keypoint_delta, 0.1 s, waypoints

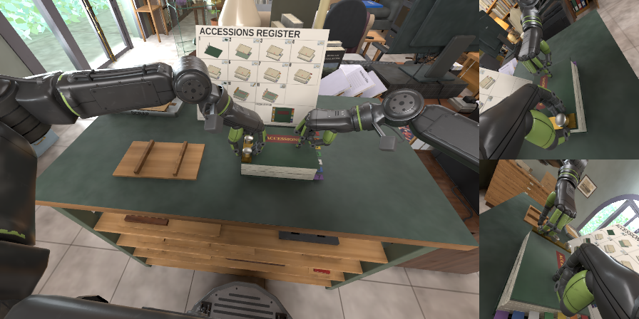R 171 373 380, -34 93 12, -88 -36 31, 0, tips 21 44 80, 17 51 125, 6 44 75, -10 40 66, -20 34 61. L 19 358 345, 0 100 0, -96 0 -27, 26, tips 15 -26 124, 25 -67 125, 6 -68 126, -10 -41 59, -22 -41 54. Base. Head 7 49. Camera 441, 0 75 66, 100 0 0

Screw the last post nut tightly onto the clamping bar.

R499510500504501497504501497t500500500i501498499m500499499r500500500l500500500 L502501501515500470485500528t500501500i499499500m500500500r500501505l501502504 B500500500 E499500
